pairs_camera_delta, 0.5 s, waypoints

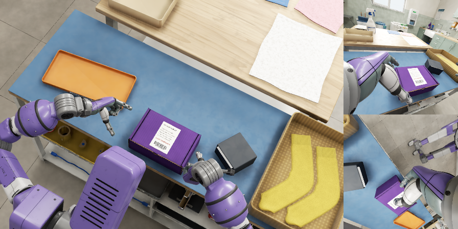R 82 162 1697, -4 -53 85, -34 80 49, 24, tips 15 20 125, 15 74 125, 6 43 74, -10 40 66. L -182 20 1746, 57 65 51, -49 76 -42, 72, tips 15 12 123, 15 -106 124, 6 -44 74, -10 -40 66. Base. Camera 2560, 7 -45 -89

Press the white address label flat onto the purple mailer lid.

done
